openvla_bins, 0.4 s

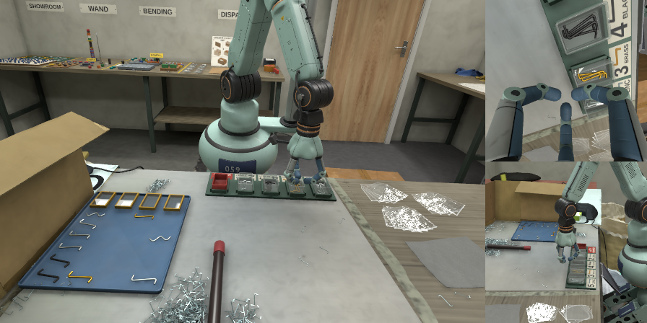R 164 58 827, -4 89 46, 77 -26 58, 18, tips 0 -17 132, 15 9 133, -15 8 133. Base. Camera 488, 4 -89 -45

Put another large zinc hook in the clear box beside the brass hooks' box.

62 151 80 124 217 173 33 128 128 128 128 128 128 128 128 128 128 128 128
